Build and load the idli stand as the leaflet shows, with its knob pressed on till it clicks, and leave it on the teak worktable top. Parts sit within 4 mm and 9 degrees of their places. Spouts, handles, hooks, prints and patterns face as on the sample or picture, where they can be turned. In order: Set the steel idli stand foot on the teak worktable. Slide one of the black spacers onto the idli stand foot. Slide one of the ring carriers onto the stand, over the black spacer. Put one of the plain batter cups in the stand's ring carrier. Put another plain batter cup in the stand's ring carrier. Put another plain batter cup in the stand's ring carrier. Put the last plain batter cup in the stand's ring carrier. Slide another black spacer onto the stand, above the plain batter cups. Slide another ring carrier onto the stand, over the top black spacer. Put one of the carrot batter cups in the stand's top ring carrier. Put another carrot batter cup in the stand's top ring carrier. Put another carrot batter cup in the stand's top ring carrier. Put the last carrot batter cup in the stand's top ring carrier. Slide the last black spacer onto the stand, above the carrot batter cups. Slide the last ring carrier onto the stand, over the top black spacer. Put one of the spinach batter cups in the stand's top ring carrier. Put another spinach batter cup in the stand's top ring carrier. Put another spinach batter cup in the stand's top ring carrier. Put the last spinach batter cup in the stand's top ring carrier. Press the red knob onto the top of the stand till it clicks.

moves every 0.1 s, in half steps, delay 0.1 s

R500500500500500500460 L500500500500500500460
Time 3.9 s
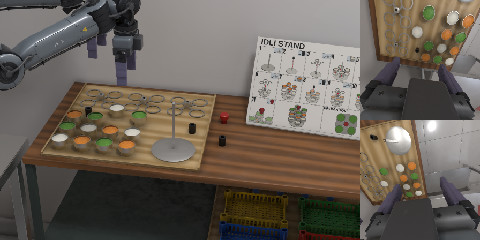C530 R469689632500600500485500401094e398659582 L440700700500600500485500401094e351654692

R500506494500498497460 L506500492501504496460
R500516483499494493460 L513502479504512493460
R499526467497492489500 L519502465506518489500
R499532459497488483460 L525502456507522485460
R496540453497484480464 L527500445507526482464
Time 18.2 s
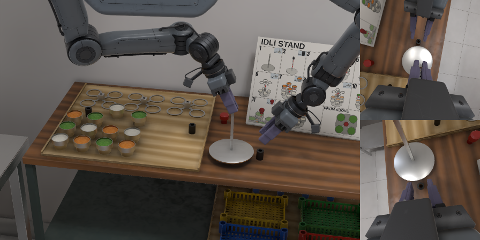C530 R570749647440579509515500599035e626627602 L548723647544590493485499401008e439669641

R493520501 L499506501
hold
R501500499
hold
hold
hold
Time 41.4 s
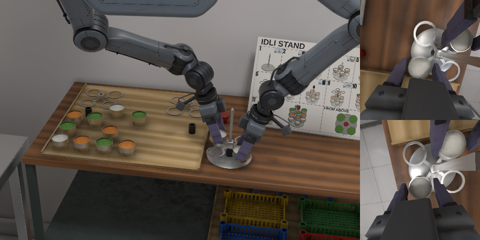C530 R554754636466594506515499599064e622633605 L540753659533594495485500401063e443664653

R500496500 L500498500
R500480500 L500482500
R499460504500502500500 L494464500500498500500
R493440524500504503500 L470456498500494500500
R481432546500506506500 L441458497500490500500e424508499
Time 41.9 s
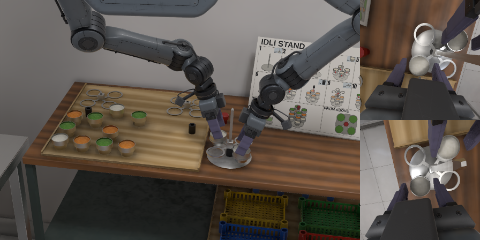C530 R553748637466594506516499599064e624630605 L539748659533594495486500401063e441664653

R454444559501508507500 L415470496500486500500e405506495
R429462561501508507500 L402482497500484500500
R410474551500506506500 L395492493500484500500
R405480546500506506500 L395496493500484500500
R402484540501506504500 L397500495500482500500
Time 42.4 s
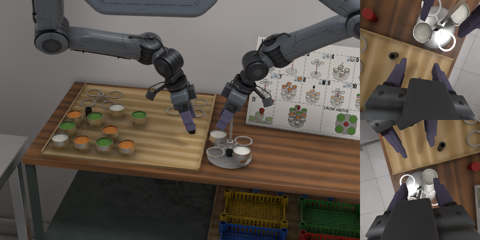C530 R537735652461592509523500597064e623633610 L514742658534594500500500400063e416665651

R402488537500504503500 L398504496500480500500
R399490537500504503500 L398508496500480500500
R401490538501504504500 L397508497500480500500
R402492540501504504500 L397508495499478499500e411460472
R405496546501506504500 L398510496500478500500e417454472
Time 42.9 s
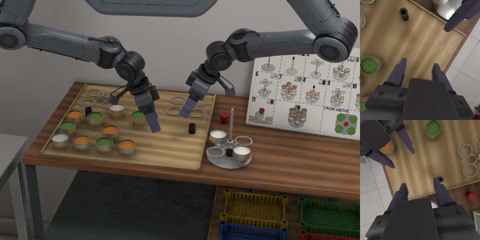C530 R510732663458590512527500596064e607652617 L486743657533594506519500402063e389659643

R407500554501506504500 L398510496500480500500e423452469
R412506558501506504500 L398508493501482499500
R417512564501506504500e424532549 L398506496501484499500
R420518567501506504500 L398506496500484500500
R423526567501506504500 L397506497500484500500
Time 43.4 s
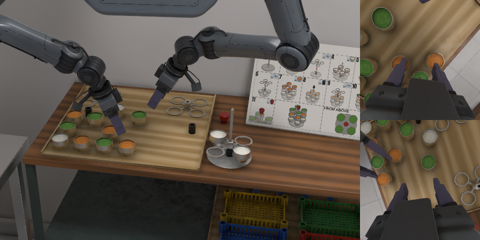C530 R485734680455588515532500595064e585664628 L457745656532594512536500407063e368646635

R422532563501506504500 L397506495500484500500
R422534560503506506500 L397508495500482500500
R422536557503506506500 L398508496500482500500
R422538554503506503500 L400510495500482500500
R423538550503506503500 L404514496500484500500
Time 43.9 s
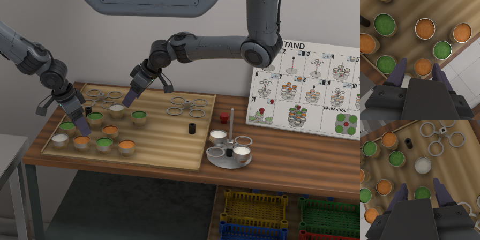C530 R463743697452586519537500593064e563668640 L429747655530594517551500414063e355630628

R440530539 L426514499500486500500
R462522526501502501500 L451514498500490500500
R483512514 L477508497
L493502499
hold
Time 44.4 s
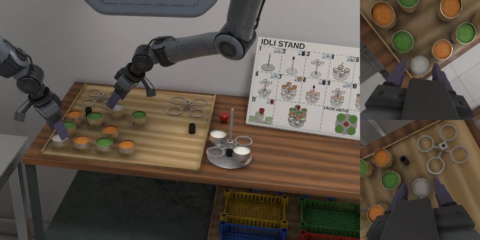C530 R451749705452585521540500592064e545666648 L414750655528594520559500419063e351624625

hold
R501514499499502501500 L504514499
R501526499 L507526499
R501530499 L506528497501498501500e513522507
R501526501 L501524499
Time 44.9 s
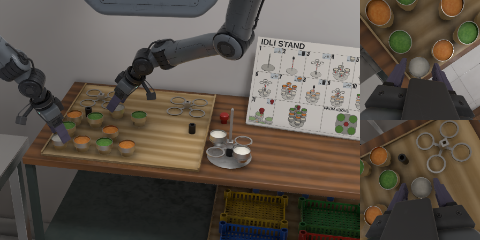C530 R452753704451585521540501591064e544666648 L415754655528594520559500419063e352626625

R500514500 L497516503500500500500
L500506500
hold
hold
R501502501500500500487 L500500500500500500487
hold
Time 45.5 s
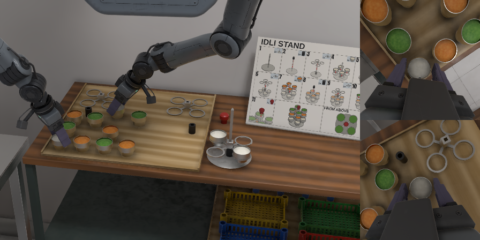C530 R452756705451585521540500591064e542665648 L415756655528594520559500419063e354629626

R500500500
hold
hold
hold
R500496500 L500496500
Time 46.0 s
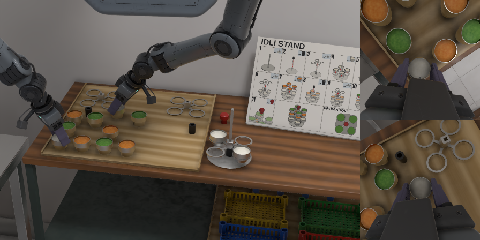C530 R452756705451585521540500591053e542665648 L415756655528594520559500419052e354629626

R501482499 L500482500
R504466499 L504464499
R523454492500498500500 L523446497
R548448486500496500500 L547438496
R572454477500494500500 L575448494
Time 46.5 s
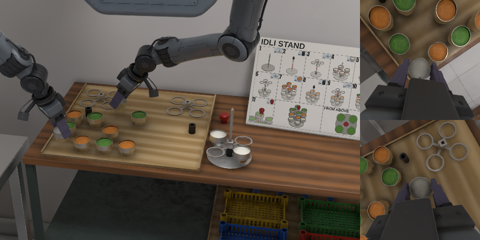C530 R455748703451585521540500592053e548666646 L418747654527594520559500419052e351624626

R585464473500494500500 L593464490
R589476468500494500500e594498473 L602480487
R591484467500494500500e592490474 L602490487
R591490464500492500500 L602496490
R591494464499492501500 L602502490
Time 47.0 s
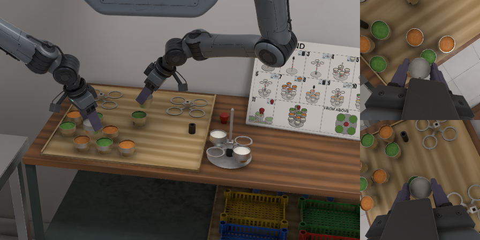C530 R479740695450585518534500594053e573666638 L444740651527594520559500419052e356633626

R594500464499492501500 L602506490
R594502467500492500500 L603506488e564570508
R592502469500494500500 L602506490e571566509
R594500473500494500500 L602508490e575562508
R595500474 L602508487
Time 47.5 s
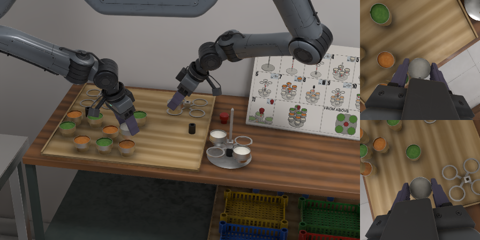C530 R504739685449585515528500596053e594660629 L472741648527594520559500419052e372652627

R596500473500496500500 L601508488
R595500474501496501500 L601506488
R595500471500496500500 L602504490
R594500467500494500500 L602502490
R590502463500494500500 L602502490
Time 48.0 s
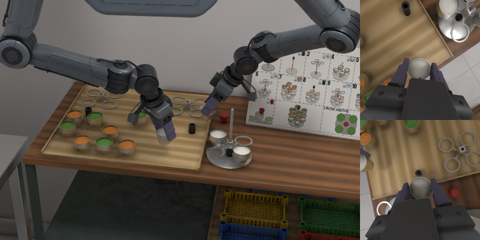C530 R531739677449585513524500597053e611647620 L501743644528594520559500419052e396666628

R583508450500494500500 L602504490
R576512440500494500500 L601504488
R563520436500494500500 L596506487
R550526437500494500500 L588510490
R537524450500494500500 L568512492
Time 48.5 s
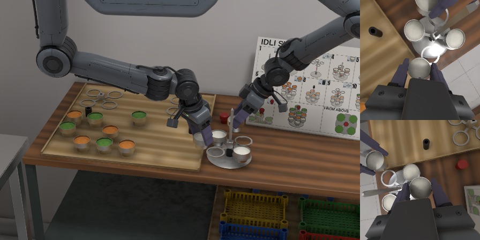C530 R551743661448585510518500598053e622634612 L528745641527594520559500419052e423672629

R529518469 L545510495
R514510489500498500500 L521506499
R504504496
hold
R500500500
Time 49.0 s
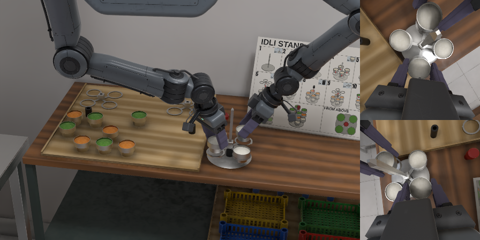C530 R556746656447585508515500599053e624631610 L537747640527594520559500419052e434672627

L500502500
R500510503 L500510500
R500520503499500501500 L500518500e507500504
R499526501 L500524500
R501526501 L501524501
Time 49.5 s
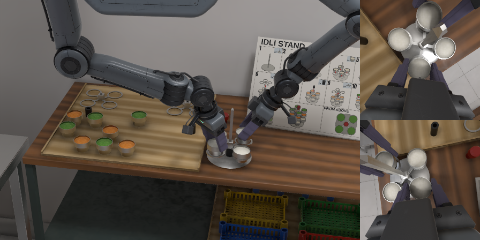C530 R556749656447584508515501599053e623633610 L537750640527594520559500419052e435672628

R501520501 L500518500
R500512500 L500512500
hold
hold
R500500500
hold
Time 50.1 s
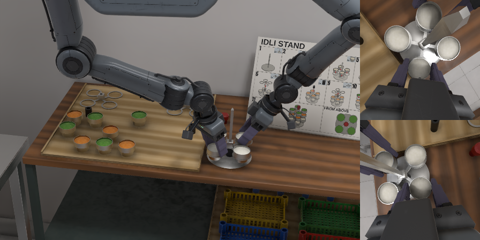C530 R556753656447584508515500599053e621636611 L537753640528594520559500419052e436672627

R500502500500500500511 L500500500500500500511
hold
hold
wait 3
R500498500 L500498500
R500492500 L499480501
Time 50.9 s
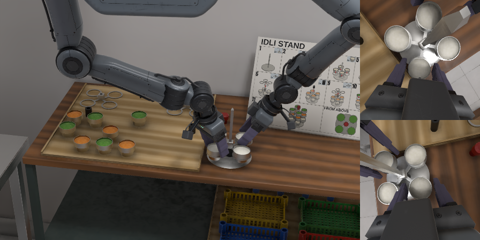C530 R556753656447584508515501599064e621637611 L537753640528594520559500419063e436672627

R500484500 L493462507500498500500
R500476500 L473454527501492499500
R500468503 L449460548503488497500
R494466511 L430472566504486496500
R491468517 L421482574504486496500
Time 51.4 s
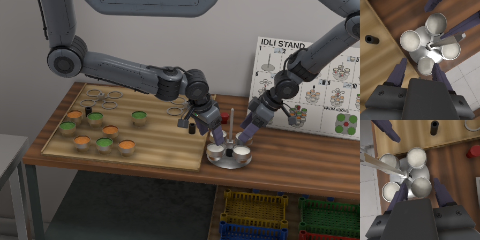C530 R556748656447584508515500599064e623633610 L531744645528593522563500422063e428672630

R484476527500500503500 L419490577504484496500
R477484534 L420496575504484496500
R467492538500500503500 L419500574506482497500e436486504
R459498538 L417502575507480496500e439484504
R454502531500500503500 L417506578507480496500e445486498
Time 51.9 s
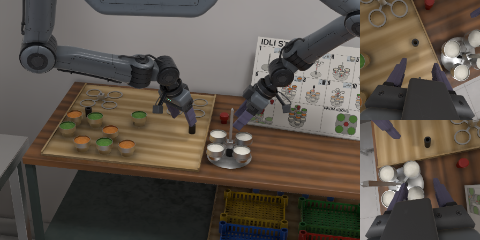C530 R551742664446584508516501599064e622634613 L509742666527591530574500433063e408670631

R450504523 L417510575506478494500e451486495
R449506519501500501500 L419510577509478494500
R447508518501500504500 L419508577507480496500
R448510515 L419508577507480496500
R449510516 L419508577506482497500
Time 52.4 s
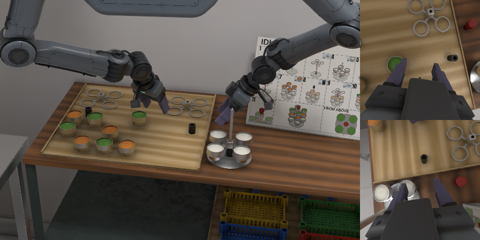C530 R538744671443582508515501599064e616643617 L487744688524588542586500449063e395666630

R447512518501500501500 L416506577506482497500
R449512519501500504500 L417504575506482497500
R452512516 L419504574507484499500e476484515
R456512518 L419504577507484499500
R460514519501500501500 L416506580507484499500
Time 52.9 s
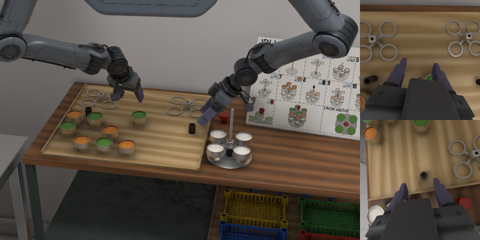C530 R524747675441581509515501599064e607652622 L464746709519584550593500464063e388662632

R467512515 L417508575506484497500
R479510510 L420510573506482497500
R486508508 L424512571507482499500
R493504504 L441512557506486500500
L459512538503490500500
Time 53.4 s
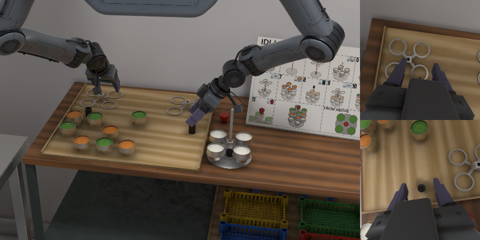C530 R516750680441580509515500599064e600656625 L442748731512581558598500480063e386660637

L479508518503494500500
hold
hold
hold
R501514499500500503472 L501516501500500500472
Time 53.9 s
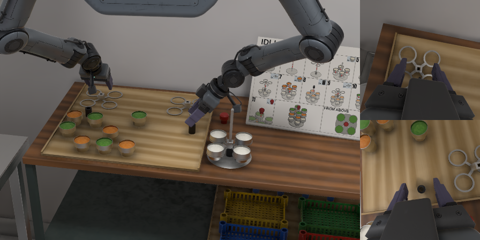C530 R515750680441580509515500599064e600656625 L436750736509580560599500485063e388660638

R501528499 L503530503
R501534499500500500500 L504534501
R500532500 L500532500
R499526501 L499528499e514504511
R501520501 L499522499
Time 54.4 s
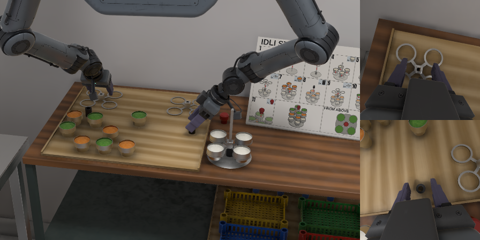C530 R516757679440580509515500599044e597658626 L437757736509580560599500485053e392662640

R501512501
R500504500
L500500500
hold
R500500500500500500482 L500500500500500500479
hold
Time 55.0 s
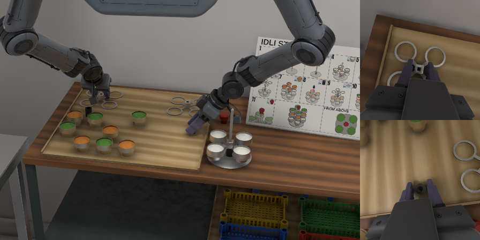C530 R516760680440580509515500599036e595659626 L437760736509580560599500485035e394662641

hold
hold
hold
hold
R500498500 L500498500
